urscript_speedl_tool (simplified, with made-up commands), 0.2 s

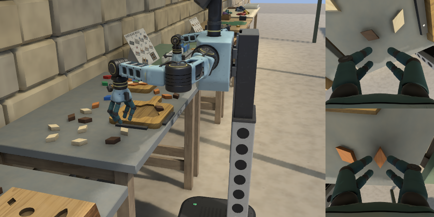R 87 604 2270, 0 100 0, 25 0 97, 31, tips 19 -23 131, 19 23 131, -19 23 131, -19 -24 131. L -176 557 1374, 1 100 1, 74 -1 67, 32, tips 19 24 131, 19 -24 132, -19 -24 131, -19 24 131. Base. Camera 672, 0 35 94, 100 1 0

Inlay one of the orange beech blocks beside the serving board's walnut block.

right: speedl(in_tool([0.000, -0.002, -0.001, 0.00, 0.00, 0.00]), a=5)
right: rq_move(186)
right: set_thumb([0.000, 0.000, 0.000])
right: set_index([0.000, 0.000, 0.000])
right: set_middle([0.000, 0.000, 0.000])
right: set_ring([0.000, 0.000, 0.000])
left: speedl(in_tool([-0.042, -0.073, 0.003, 0.00, 0.00, 0.00]), a=5)
left: rq_move(183)
left: set_thumb([0.000, 0.000, 0.000])
left: set_index([0.000, 0.000, 0.000])
left: set_middle([0.000, 0.000, 0.000])
left: set_ring([0.000, 0.000, 0.000])
set_base([0.000, 0.000, 0.00])
